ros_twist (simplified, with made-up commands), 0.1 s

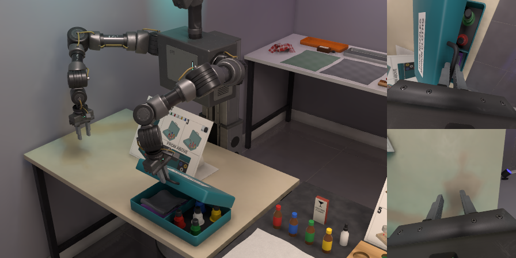R 518 -280 122, 0 0 -100, 99 12 0, 40. L 548 380 216, -27 -2 -96, 95 12 -27, 10. Base. Camera 1457 1598 1230, -58 -67 -47, -75 66 -2

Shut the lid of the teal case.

right_twist: {linear: {x: 0.000, y: 0.000, z: 0.000}, angular: {x: 0.00, y: 0.00, z: 0.00}}
right_gripper: {position: 0.040}
left_twist: {linear: {x: 0.059, y: 0.004, z: -0.068}, angular: {x: 0.02, y: -0.07, z: 0.00}}
left_gripper: {position: 0.008}
cmd_vel: {linear: {x: 0.000, y: 0.000}, angular: {z: 0.00}}
